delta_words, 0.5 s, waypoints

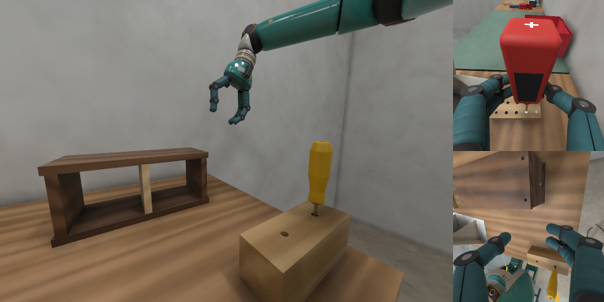R -5 -45 428, -35 91 -22, 76 42 50, 54, tips 0 -36 145, 12 35 147, -12 35 147. L -675 25 102, -73 48 -48, -55 0 84, 35, tips 0 25 145, 12 -27 146, -12 -27 146. Base. Camera 215, 0 14 99, 100 0 0

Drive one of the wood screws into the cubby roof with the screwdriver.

R right 0 open 1t500500500i500501500m500500500 L down 5 tipaway 0 close 15t500466484i500530489m500531487
